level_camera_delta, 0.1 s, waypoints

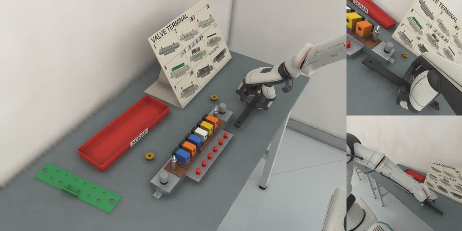R 296 857 945, -3 100 1, -82 -3 57, 7, tips 25 46 155, 26 85 157, 9 64 89, -14 60 80, -31 59 73. Base. Camera 1695, -1 69 72, 100 1 0

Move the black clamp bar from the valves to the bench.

R499520499501500500493t502513494i502487493m500500500r500500500l501500500 B500500500
